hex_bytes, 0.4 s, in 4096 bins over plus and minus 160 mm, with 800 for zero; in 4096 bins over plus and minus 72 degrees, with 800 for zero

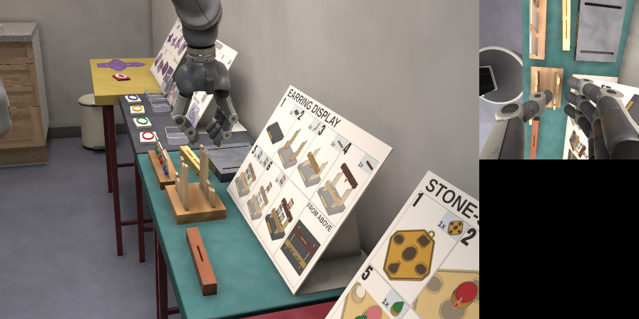R -66 368 1033, 3 99 15, 94 -8 33, 22, tips 0 -24 176, 30 21 178, 0 21 178, -30 22 178. Base. Camera 1338, 1 38 92, 100 -4 0

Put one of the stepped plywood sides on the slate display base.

7ED7F888E7FA80582CDB5800800800800800800800800800800800800800800800
